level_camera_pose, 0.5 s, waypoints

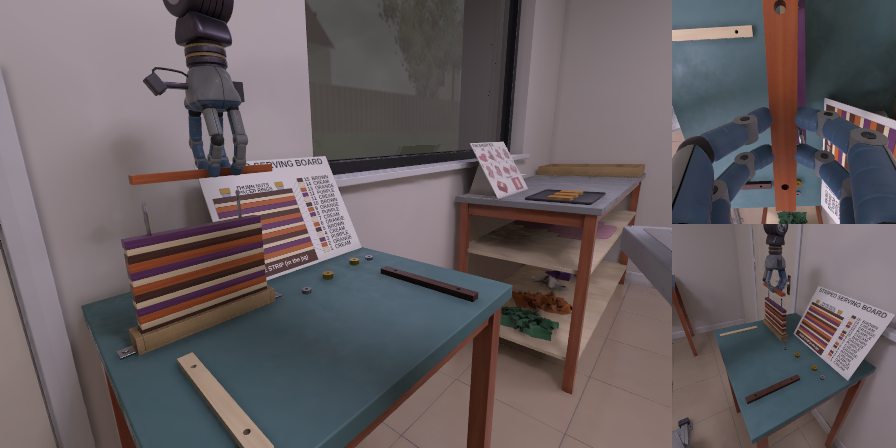R -190 25 545, 1 100 0, -66 1 75, 16, tips 19 -16 145, 18 16 145, -18 16 145, -18 -16 146. Base. Camera 1132, -1 23 97, 100 4 0
R452506386501600500434501575016t500500500i500500500m500500500r500500500 B500500500

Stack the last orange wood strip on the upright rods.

R445511386501600500431501573001t500520490i500470483m500469484r500530484
